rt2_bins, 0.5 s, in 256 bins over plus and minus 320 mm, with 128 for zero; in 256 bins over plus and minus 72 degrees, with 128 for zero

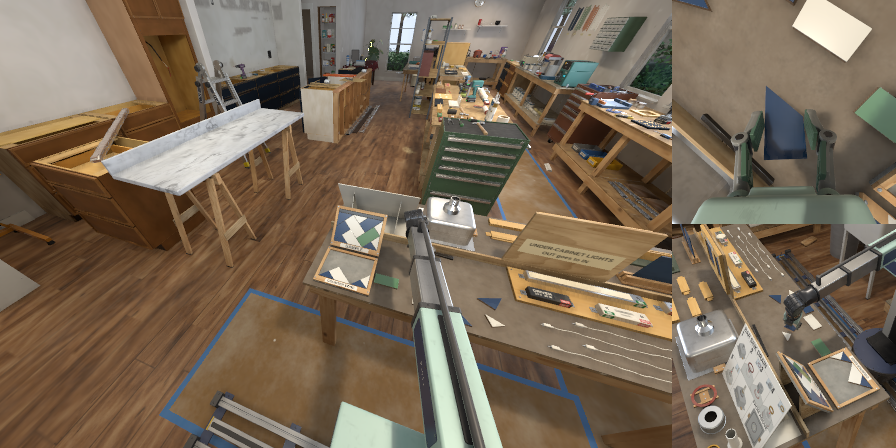R 765 24 891, -14 -37 -92, -61 77 -22, 52. Base. Camera 35 196 1685, 71 23 -66, 31 -95 0

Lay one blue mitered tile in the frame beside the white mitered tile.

0 116 183 128 153 136 79 143 128 128 128
